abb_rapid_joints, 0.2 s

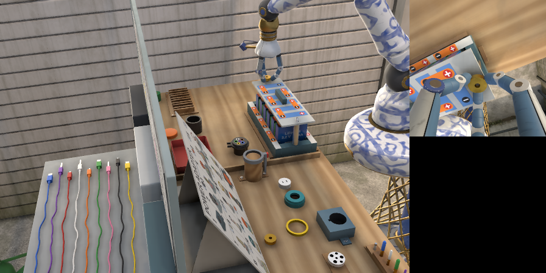R joints 11 27 -38 99 18 60 89, 410 -295 148, 0 0 -100, -81 -59 0, 23, tips 0 -20 147, 17 10 146, -16 10 146. Torso joints 532. Base. Camera 858 1106 838, -12 -83 -54, -98 17 -5
MoveAbsJ [11.2,26.7,-37.5,99.3,18.2,60.1,88.8], vmax, fine, tool0;
g_MoveTo 23.1;
Set_thumb [0.0,-19.8,146.6];
Set_index [17.2,10.4,146.1];
Set_middle [-16.1,9.7,146.1];
Set_torso [531.6];
Set_base [0.0,0.0,0.0];

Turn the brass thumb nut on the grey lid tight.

MoveAbsJ [5.6,28.6,-45.1,99.6,22.2,60.8,112.0], vmax, fine, tool0;
g_MoveTo 8.5;
Set_thumb [0.0,-6.6,140.7];
Set_index [2.5,2.5,138.4];
Set_middle [-3.7,-0.5,139.0];
